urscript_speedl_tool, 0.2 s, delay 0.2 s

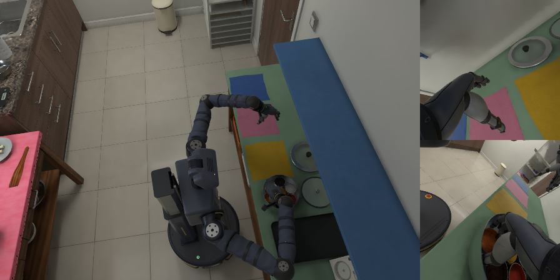R 242 1555 523, 0 100 0, -30 0 95, 45, tips 15 6 124, 15 88 126, 6 44 74, -10 40 64, -21 39 60. L 264 1425 954, 0 100 0, -97 0 -23, 96, tips 15 12 123, 21 -106 124, 4 -106 125, -13 -107 122, -28 -104 102. Base. Camera 2378, -5 86 50, 100 6 0

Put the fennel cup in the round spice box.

speedl(in_tool([-0.002, -0.006, -0.127, 0.00, 0.00, 0.13]), a=5) # right
rq_move(127) # right
set_thumb([0.000, 0.000, 0.000]) # right
set_index([0.000, 0.000, 0.000]) # right
set_middle([0.000, 0.000, 0.000]) # right
set_ring([0.000, 0.000, 0.000]) # right
set_little([0.000, 0.000, 0.000]) # right
speedl(in_tool([0.000, 0.000, 0.000, 0.00, 0.00, 0.00]), a=5) # left
rq_move(0) # left
set_thumb([0.000, 0.000, 0.000]) # left
set_index([0.000, 0.000, 0.000]) # left
set_middle([0.000, 0.000, 0.000]) # left
set_ring([0.000, 0.000, 0.000]) # left
set_little([0.000, 0.000, 0.000]) # left
set_base([0.000, 0.000, 0.00])
